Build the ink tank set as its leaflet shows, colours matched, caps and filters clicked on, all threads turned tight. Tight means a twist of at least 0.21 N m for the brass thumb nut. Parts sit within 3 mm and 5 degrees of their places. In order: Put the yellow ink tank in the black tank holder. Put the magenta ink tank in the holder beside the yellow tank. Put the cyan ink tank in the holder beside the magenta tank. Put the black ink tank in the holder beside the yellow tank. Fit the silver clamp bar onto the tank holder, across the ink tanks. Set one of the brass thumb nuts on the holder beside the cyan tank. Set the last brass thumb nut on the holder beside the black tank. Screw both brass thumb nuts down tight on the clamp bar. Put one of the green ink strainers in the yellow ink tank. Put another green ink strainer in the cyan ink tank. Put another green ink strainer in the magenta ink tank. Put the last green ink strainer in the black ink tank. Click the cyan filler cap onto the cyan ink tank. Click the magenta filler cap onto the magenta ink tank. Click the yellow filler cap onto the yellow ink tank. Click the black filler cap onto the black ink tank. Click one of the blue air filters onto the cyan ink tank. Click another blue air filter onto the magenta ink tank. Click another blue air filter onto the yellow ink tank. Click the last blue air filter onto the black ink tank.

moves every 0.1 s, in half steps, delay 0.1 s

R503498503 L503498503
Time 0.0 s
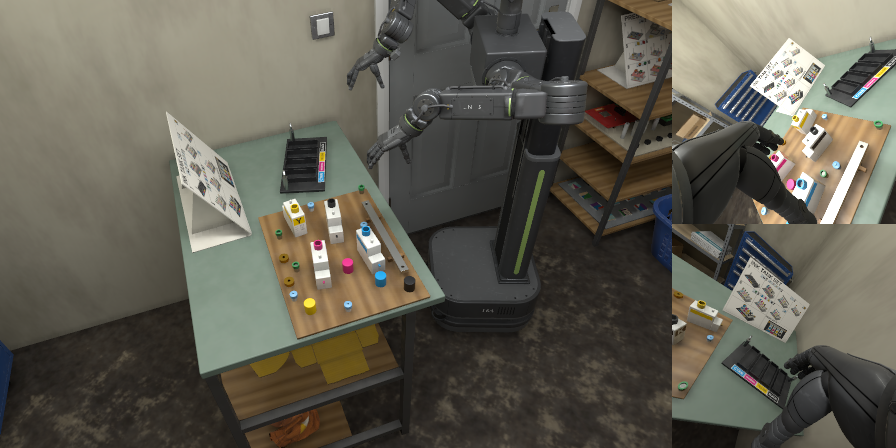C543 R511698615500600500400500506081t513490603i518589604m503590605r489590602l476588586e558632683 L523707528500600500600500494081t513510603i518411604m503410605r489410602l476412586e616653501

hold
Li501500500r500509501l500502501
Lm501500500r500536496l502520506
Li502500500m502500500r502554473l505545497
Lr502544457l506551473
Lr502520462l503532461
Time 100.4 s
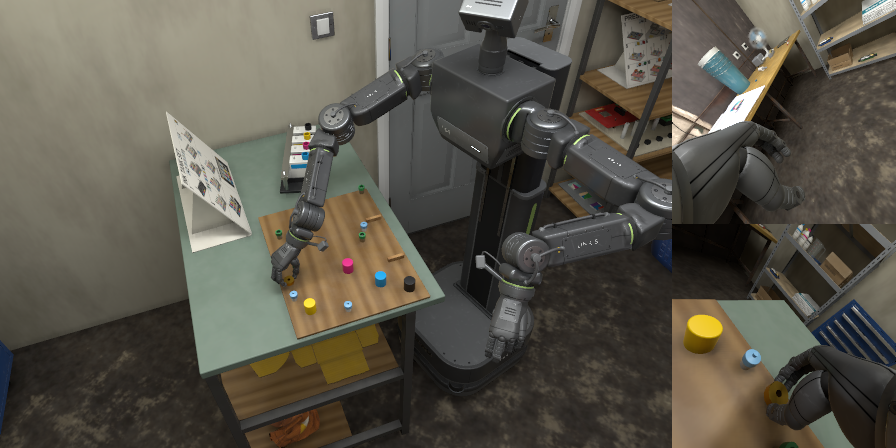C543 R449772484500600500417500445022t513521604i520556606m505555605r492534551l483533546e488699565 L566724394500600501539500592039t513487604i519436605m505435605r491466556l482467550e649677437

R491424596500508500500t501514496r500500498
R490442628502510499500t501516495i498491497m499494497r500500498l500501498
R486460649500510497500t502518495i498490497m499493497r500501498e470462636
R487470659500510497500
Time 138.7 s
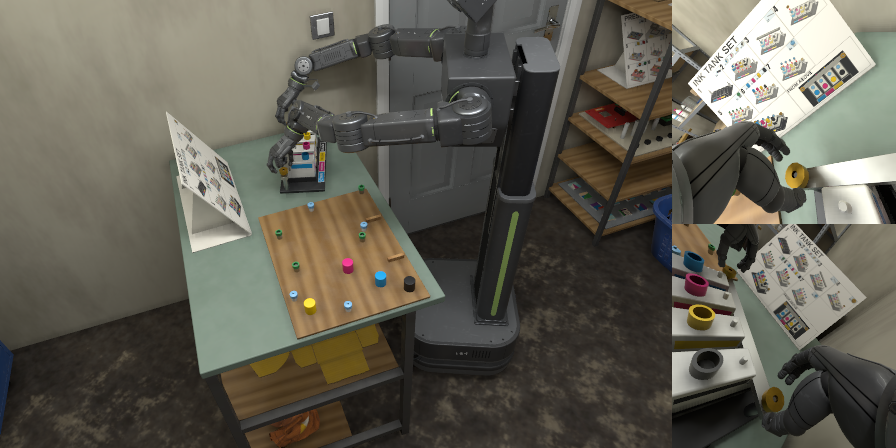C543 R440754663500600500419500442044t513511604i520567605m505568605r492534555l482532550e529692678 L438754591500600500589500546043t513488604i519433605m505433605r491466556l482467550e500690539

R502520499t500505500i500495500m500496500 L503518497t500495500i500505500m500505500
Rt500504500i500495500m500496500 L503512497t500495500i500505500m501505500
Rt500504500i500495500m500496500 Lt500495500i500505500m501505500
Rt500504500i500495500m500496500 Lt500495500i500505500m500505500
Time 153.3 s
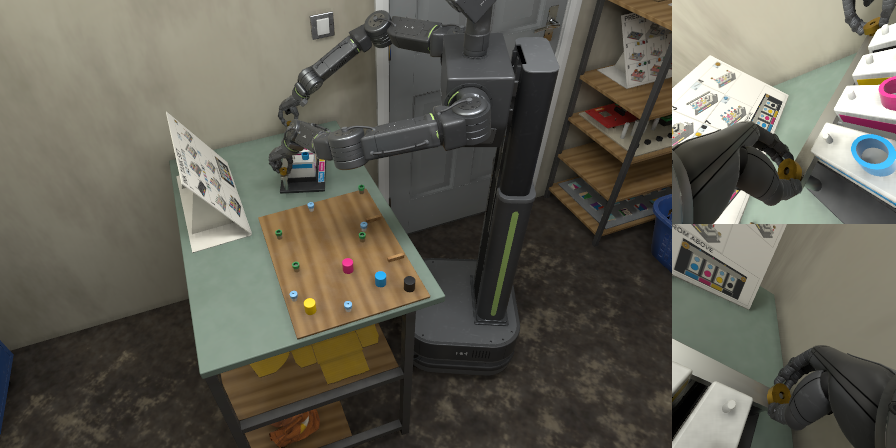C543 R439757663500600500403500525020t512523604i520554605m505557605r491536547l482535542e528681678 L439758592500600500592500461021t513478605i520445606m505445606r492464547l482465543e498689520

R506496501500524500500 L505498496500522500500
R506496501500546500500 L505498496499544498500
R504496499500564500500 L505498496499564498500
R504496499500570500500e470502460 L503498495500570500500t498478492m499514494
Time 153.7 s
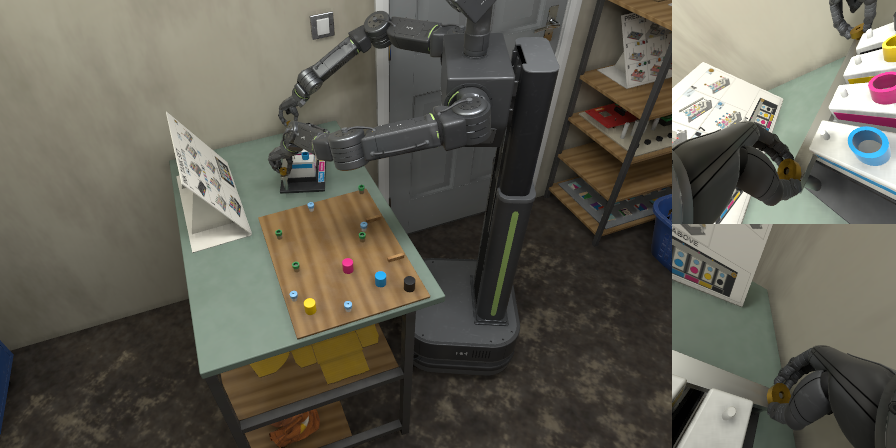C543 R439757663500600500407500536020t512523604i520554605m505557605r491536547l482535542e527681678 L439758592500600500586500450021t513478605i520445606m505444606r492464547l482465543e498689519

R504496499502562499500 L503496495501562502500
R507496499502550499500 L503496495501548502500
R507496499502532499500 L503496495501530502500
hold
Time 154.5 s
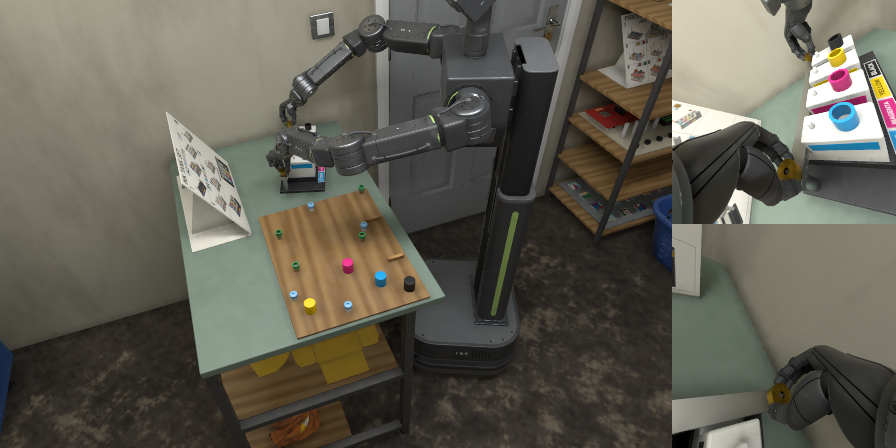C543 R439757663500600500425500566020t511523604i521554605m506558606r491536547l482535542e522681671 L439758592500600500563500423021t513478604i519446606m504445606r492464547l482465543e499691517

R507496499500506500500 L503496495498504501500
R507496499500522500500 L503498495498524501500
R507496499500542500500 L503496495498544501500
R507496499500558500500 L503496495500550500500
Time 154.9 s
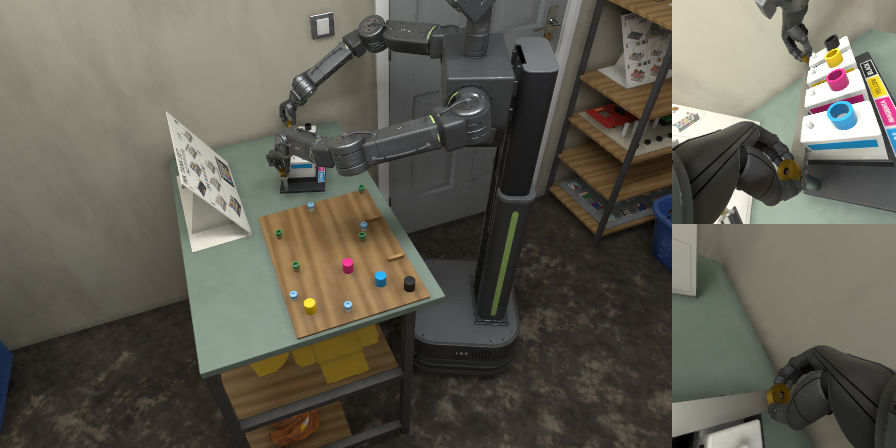C543 R439757663500600500428500570020t511523604i521554605m506558606r491536547l482535542e522681671 L439758592500600500559500419021t513478604i519446606m504445606r492464547l482465543e499692517

R507496499500564500500 L503496495500544500500
R507496499502558499500t506519494 L503496495502530499500
R507496499502546499500
R509496498502530499500t508520493
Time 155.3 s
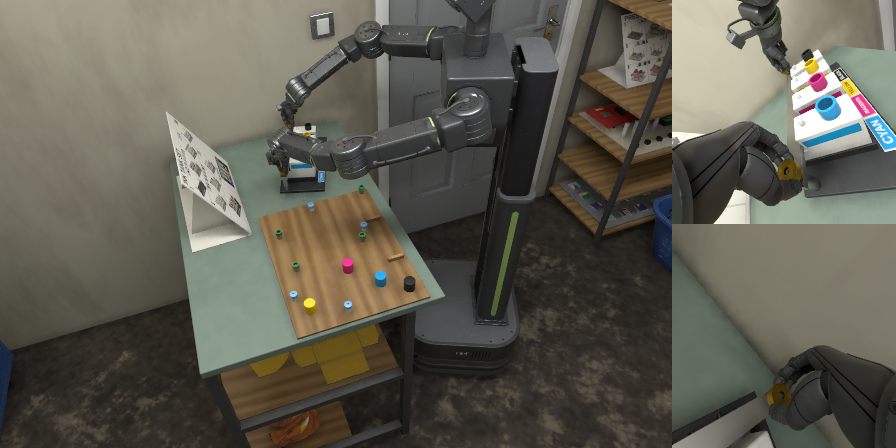C543 R438757663500600500452500588020t511523604i521553605m506558606r491536547l482535542e519683665 L439758592500600500540500408021t513479604i519446606m504445606r492464547l482465543e499695519

R509498498500518500500 Lt497478493m501513495
hold
hold
R510496499
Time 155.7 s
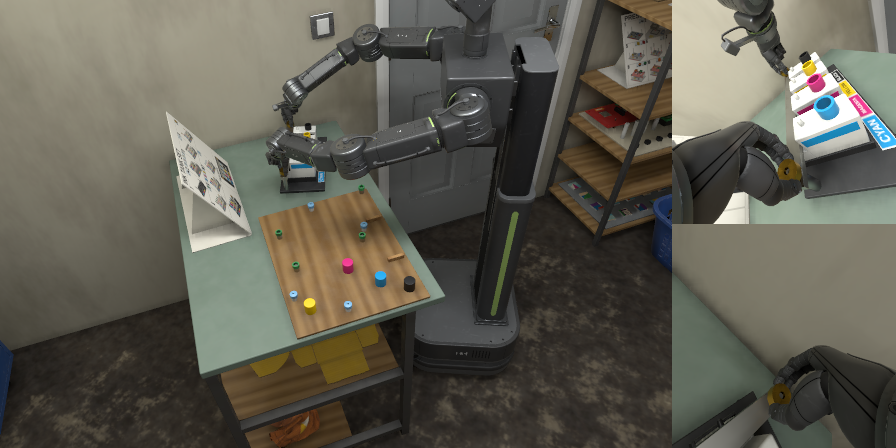C543 R438757663500600500460500592020t511523604i521553605m506558606r491536547l482535542e517685662 L439758592501600500538500408021t513479605i520446606m506445606r492464547l482465543e499696520

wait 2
Rt507515496i498491497m499488496 Lt497483495i499509497m499510497
Rt502505499i499497499m500496499 Lt499494499i500503499m500503499
Rt500499500i500501500m500501500 Lt500501500i500499500m500499500
R509496498500496500500t500499500i500501500m500501500 L503496495498494501500t500501500i500499500
R507498499500464500500t500498500i499501500m500501500e511490522 L502498496498464501500t500502500i499499500m500499500e495478494
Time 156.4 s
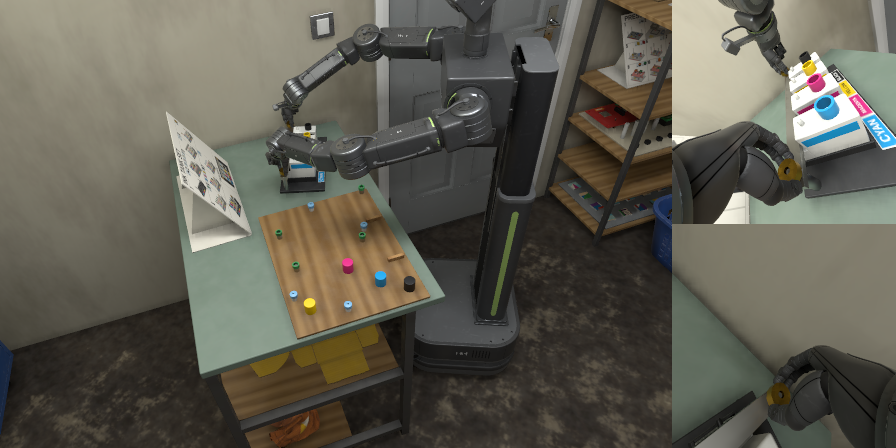C543 R439757663500600500461500592024t511522604i522556606m506560606r491536547l482535542e517684662 L439758591501600500538500408024t513480605i520444606m506443606r492464547l482465543e499696520

R504498499500426500500t500498500i499501500m500502500 L503498497498430501500t500502500i499498500m500499500
R504498499500396500500t500495500i499506499m500505499r500499501l500500501 L506498498500404500500t500505499i499494499m500495499r500501501l500501501
R504498499500380500500t501490500i500512499m499509499r500498503 L506498498501390502500t500509500i499489499m500489499r500502503l500500502
R506498498500370500500i499511499m499506499r500499505l501498504e549488568 L506498501503384503500t500507500i500490499m500489498r500501505l500501503
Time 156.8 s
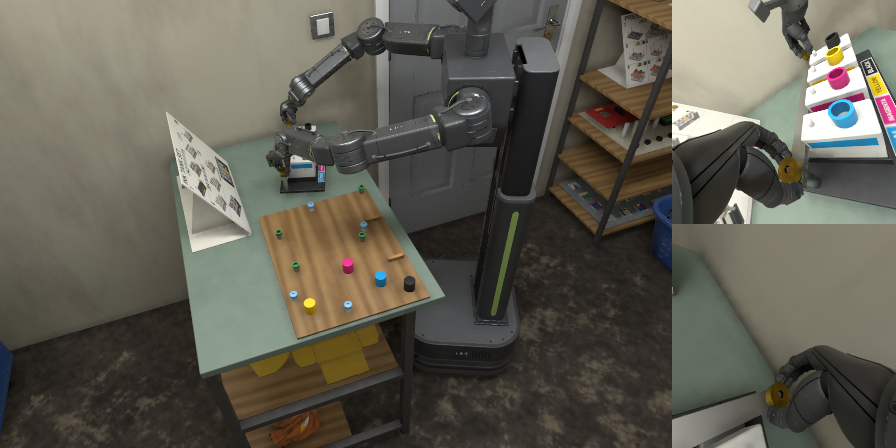C543 R439757663500600500431500572031t511518604i521560605m506564606r491535547l482535543e521682668 L439758591501600498567498426032t513483604i519439605m506439606r492465548l482465543e498691518

R506500498500366500500t501495500i499506500l501498505 L501498502503378503500i501495500m500495499r500501504l501502505
R504498499498372501500i499501501r500500502 L500496503503382503500e500500560
R502494499500380503500r500500503 L500496500501390504500r500500502l500500502
R498492501498388504500i500499500l500500501 L502496499500396503500i500501500r500500502l500500502
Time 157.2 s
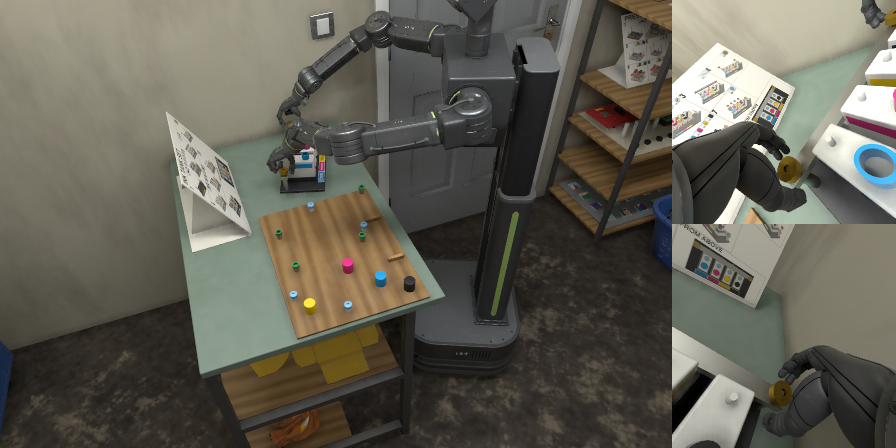C543 R440758663503600500401502512045t512511604i520569605m505568605r491534552l482533548e527681678 L439758591501600500598499479045t513489605i520432605m506432605r492466552l482467548e498688522

R497492500498386504500l500500501 L502496499500394503500
R500494500498388504500r500500502l500500501 L504498499500396500500r500500502
R503496497497414505500l500500501 L506498498500420500500
hold
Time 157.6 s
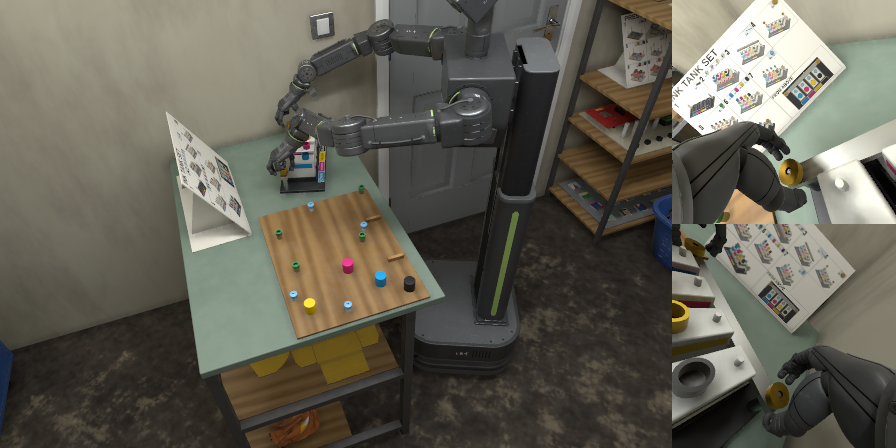C543 R439757663502600502411503455044t512511604i520568605m505568605r491534555l482533549e529688679 L438757591500600500595500532045t513489605i520432605m506432605r492466555l482467550e499690534

R505498496497476503500 L507500496
R503498495
Rl501500501
hold
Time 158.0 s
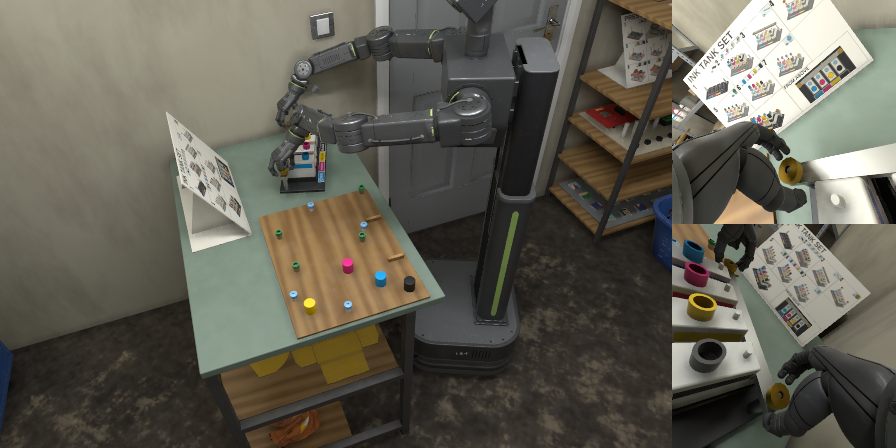C543 R439757663500600500419500442044t512511604i520568605m505568605r491534555l482533549e528693677 L439757591500600500589500545045t513489605i520432605m506432605r492466555l482467550e500691540

hold
hold
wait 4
Rt500502500i500498500m500498500 L500498497t500498500i500502500m500502501
R505498496t500505500i500495500m500495500 L499498498t500495500i500505500m500504501
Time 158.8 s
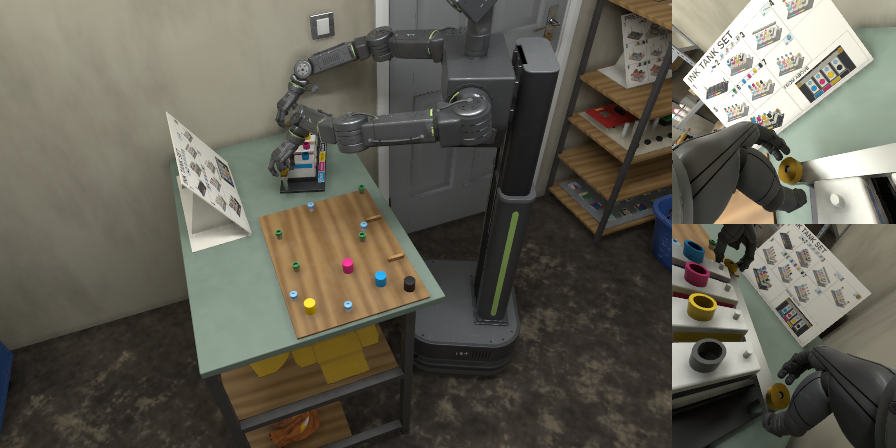C543 R439757663500600500419500442044t512511604i520568605m505568605r491534555l482533550e528693676 L439758591500600500589500545045t513489605i520432605m506432605r492466555l482467550e500691540

Li500505500m500505500e503512510
Rt500504500i500495500m500495500 Lt500495500i500505500m500506500
Rt500504500i500495500m500495500 Lt500496500i500505500m500506500
Ri500495500m500495500 Lt500496500i500505500m500505500
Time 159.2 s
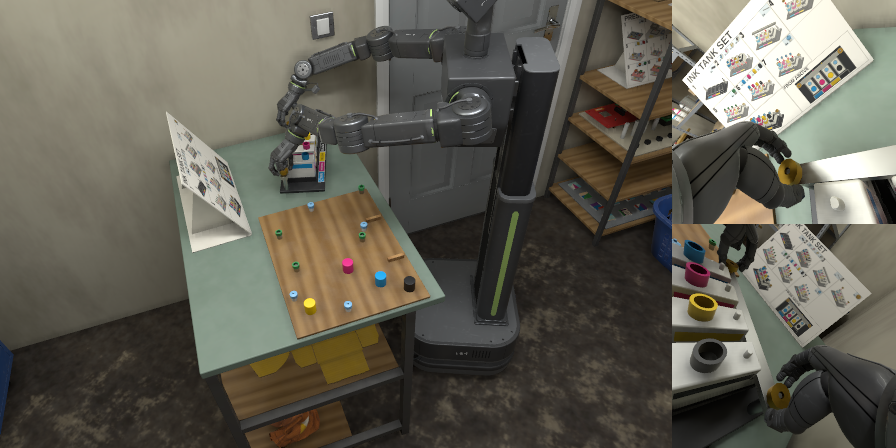C543 R439758663500600500419500442033t512516604i520562605m505562605r491534555l482533550e528693676 L438757591500600500589500545033t513484605i520438605m506438605r492466555l482467550e500692540

Rt500503500i500495500m500495500 Lt500496500i500505500m500506500
Rt500503500i500495500m500495500 Lt500495500i500505500m500506500
Rt500503500i500495500m500495500 Lt499495500i500505500m500506500
Rt500504500i500495500m500500499 Lt500498500i500501500m500502500
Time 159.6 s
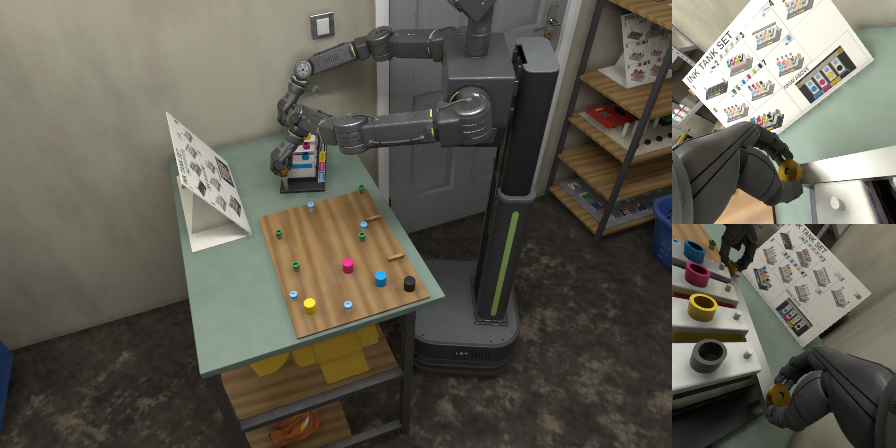C543 R439758663500600500419500442024t512520604i520555605m505557606r491534555l482533550e528693676 L438758591500600500589500546024t513480605i520444606m506444606r492466555l482467550e501692540

R503496497501504502500t500503500i499498500m500498499 L503498497500502500500t500490498i499504499m499505498r500500499l500500499
R504496499501524502500t501511497i499495498m500493497r500500498l500500498 L503498497500518500500t501481494i499507497m499509495r500500497l500500498
R503496497501544502500t502515496i498493497m500491497 L503498497500534500500t502476492i498511497m499512495
R503496497500550500500r500500497 L502498496500550500500t502478492l501500498
R503496497498544501500t502516496i498492498m499490497l501500498 L502496496500554500500t501477492i498511497m500513495r500500498l501499498
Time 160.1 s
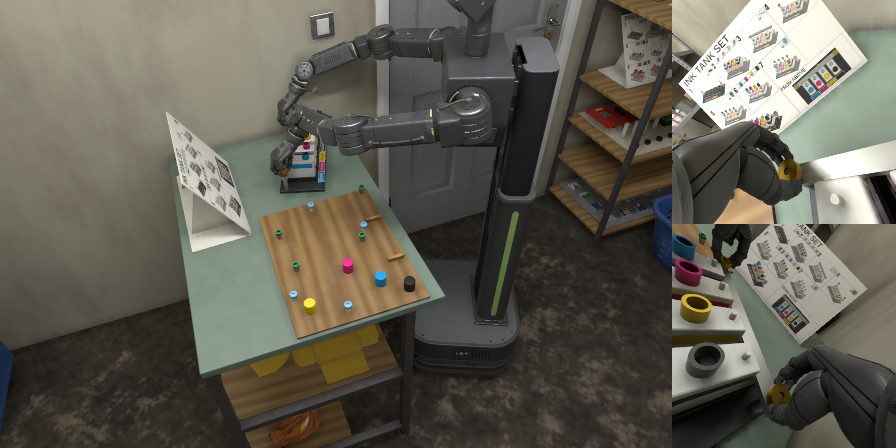C543 R439758663500600500414500449022t512522604i520554605m505557605r491534554l482533549e529691678 L438758591500600500592500539021t514478605i520445605m505444605r492466553l482467548e500692538

R503496497498530501500t504518495i499491498m499489496r500500498 L502498496500550500500r500500498
Rt506520493i499491497m499487495r500500498l501500498 L503498497500542500500t497478492m500511495r500500498l500500498
R503496500t508520494r500500498l500500498 L503498497501528502500
Ri498492497r500500498l500500498 Lr500500498l500500498
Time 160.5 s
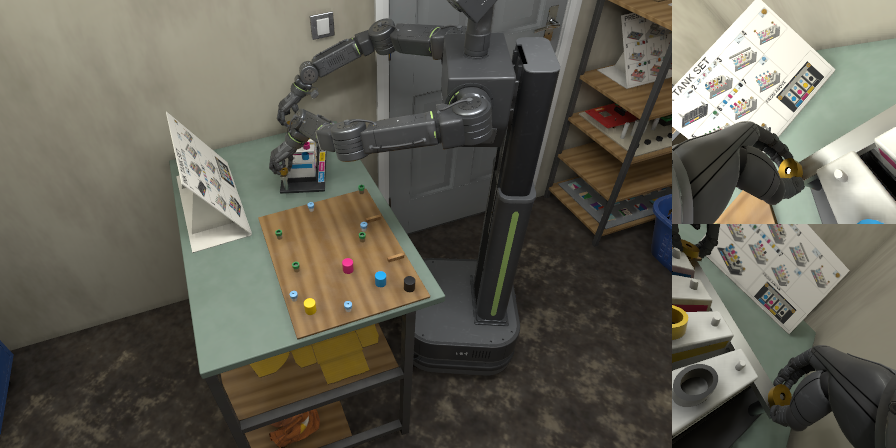C543 R439758663500600500406500466020t508522604i521553605m505558605r492534552l483533547e531688680 L438758591500600499599500514021t517478604i519445605m505445605r492466551l483466546e499691531

Rt509520494r500500498l500500498
Lt495478492r500499498l500499498
Rr500501498l500501498
hold
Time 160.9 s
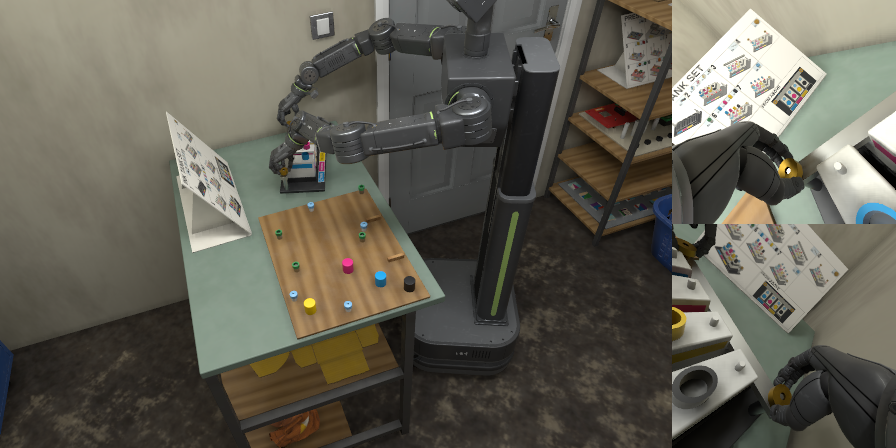C543 R439758663500600500406500467020t509522604i521553605m506558605r492534549l482533544e531688680 L438758591500600500600500508021t517478604i519445605m505445605r492466549l482466544e499691529

R503496500500506500500t510520493 L503496497500504500500t494478492r499499499l500499499
R503496500500526500500 L503496497500522500500
R503496500500546500500t511520493r500501499l500501500 L503496497500544500500e497492471
R503496500501554502500 L502496496500562500500
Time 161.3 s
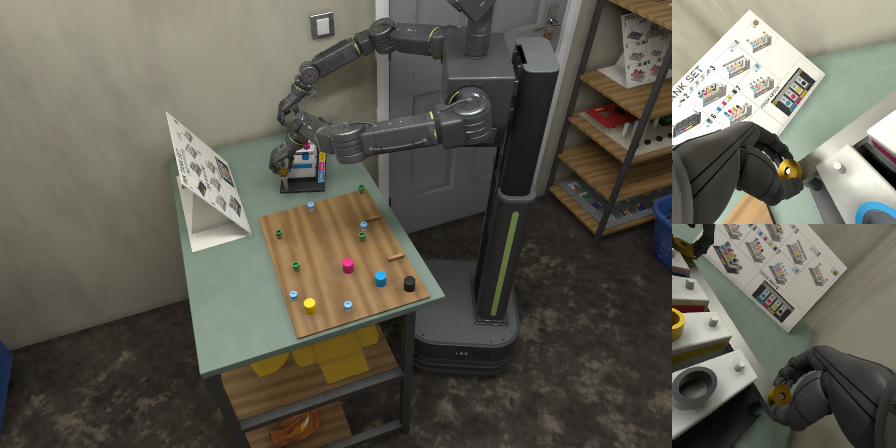C543 R439758663500600500405500469020t509522604i521553605m506558605r492535548l482534543e531687680 L439758591500600500600500505021t515478604i519445605m505445605r491465547l482465543e498691528

R501496502501548502500 L502496496500570500500
L502498496500562500500
Rt511520493m498485494 L502498496500548500500
Rt501517494i498491497m498482493 L502496496500530500500t494478492i499511496r500499500
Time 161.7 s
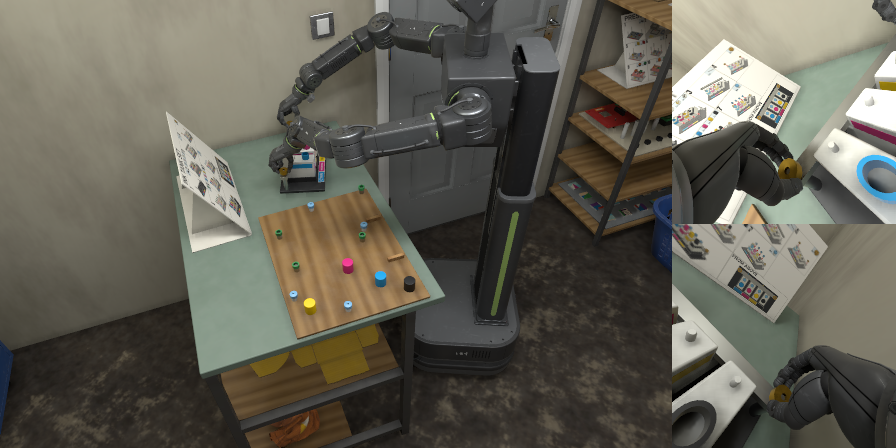C543 R439758662500600500400500493016t517526603i520551604m506558605r492536547l482535543e530683680 L439758591500600500596500473021t515478604i519445605m505445605r491465547l482465543e498690522

Rt499516495
L502496496500508500500
Rt498516495i499493498
hold
